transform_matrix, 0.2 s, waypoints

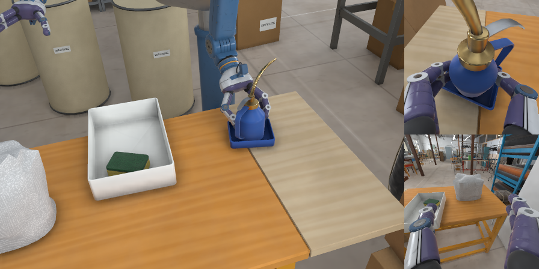R 629 -234 1125, 84 51 -18, 53 -84 9, 126, tips 0 -75 146, 12 74 147, -12 74 147. L 479 403 917, 51 63 -59, 78 -63 0, 68, tips 0 46 145, 12 -39 146, -12 -40 146. Camera 1258 711 1537, -67 -40 -63, -48 88 -5
right matrix: 0.105 0.529 0.842 0.629 0.170 -0.844 0.509 -0.234 0.980 0.090 -0.179 1.125; gripper: 0.126; thumb: 0.000 -0.075 0.146; index: 0.012 0.074 0.147; middle: -0.012 0.074 0.147
left matrix: 0.372 0.777 0.508 0.479 0.457 -0.630 0.628 0.403 0.808 -0.002 -0.589 0.917; gripper: 0.068; thumb: 0.000 0.046 0.145; index: 0.012 -0.039 0.146; middle: -0.012 -0.040 0.146

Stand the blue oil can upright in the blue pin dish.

right matrix: 0.106 0.531 0.841 0.629 0.170 -0.843 0.511 -0.233 0.980 0.089 -0.180 1.124
left matrix: 0.371 0.777 0.509 0.480 0.458 -0.630 0.627 0.402 0.807 0.000 -0.590 0.918; gripper: 0.053; thumb: 0.000 0.007 0.135; index: 0.012 -0.009 0.139; middle: -0.012 -0.009 0.139
